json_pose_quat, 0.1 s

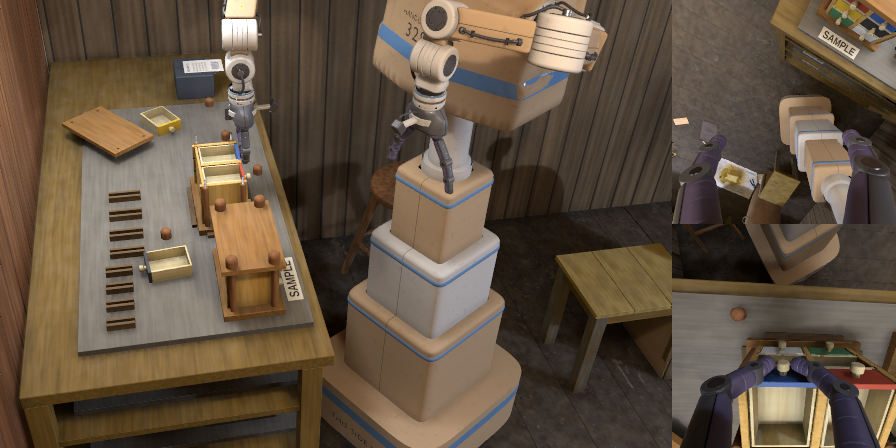R 404 -303 126, 0 3 -100, 50 87 2, 16, tips 0 -18 145, 0 15 146. L 360 196 322, 0 0 -100, 0 -100 0, 126, tips 0 75 146, 0 -74 147. Base. Camera 1421 1021 1205, -56 -56 -61, -73 69 4
{"right": {"position": [0.404, -0.303, 0.126], "rotation": [0.003, -0.259, -0.966, -0.013], "gripper": 0.016, "thumb": [0.000, -0.018, 0.145], "index": [0.000, 0.015, 0.146]}, "left": {"position": [0.360, 0.196, 0.322], "rotation": [0.000, -1.000, 0.000, 0.001], "gripper": 0.126, "thumb": [0.000, 0.075, 0.146], "index": [0.000, -0.074, 0.147]}, "base": [0.000, 0.000, 0.000]}

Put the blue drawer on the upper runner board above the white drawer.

{"right": {"position": [0.403, -0.303, 0.126], "gripper": 0.031, "thumb": [0.000, -0.023, 0.146], "index": [0.000, 0.023, 0.147]}}
